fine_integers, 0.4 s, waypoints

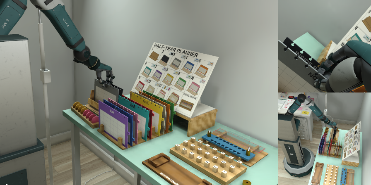R 131 -577 160, 7 -18 -98, 2 -98 18, 7, tips 15 35 124, 22 57 125, 4 58 125. Base. Camera -981 164 603, 71 -62 -34, -64 -76 5
13069,-57682,15966,29587,451,943,735,1525,3529,12395,2157,5727,12469,375,5800,12524,0,0,0

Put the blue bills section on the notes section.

13032,-58084,18342,29568,468,969,1174,1529,3419,12439,2156,5942,12581,383,5991,12551,-5,0,1
